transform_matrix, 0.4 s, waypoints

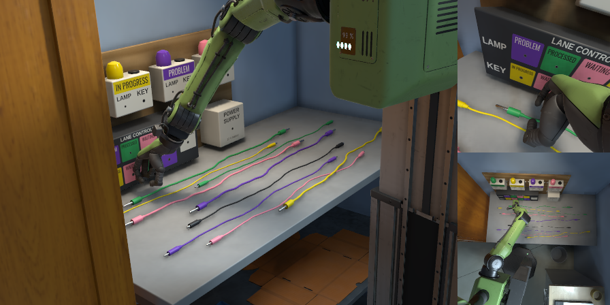R 188 -677 855, 28 13 -95, 20 -98 -8, 16, tips 17 25 106, 17 69 108, 6 44 74, -10 40 66. Base. Camera 737 578 1455, -51 -78 -36, -83 56 -6
matrix: 0.939 0.198 0.279 0.188 0.166 -0.977 0.135 -0.677 0.300 -0.080 -0.951 0.855; gripper: 0.016; thumb: 0.017 0.025 0.106; index: 0.017 0.069 0.108; middle: 0.006 0.044 0.074; ring: -0.010 0.040 0.066
base: 0.000 0.000 0.000

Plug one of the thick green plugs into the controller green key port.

matrix: 0.917 0.247 0.312 0.217 0.228 -0.969 0.097 -0.672 0.327 -0.018 -0.945 0.843; gripper: 0.002; thumb: 0.018 0.038 0.103; index: 0.019 0.056 0.103; middle: 0.006 0.044 0.072; ring: -0.010 0.040 0.064
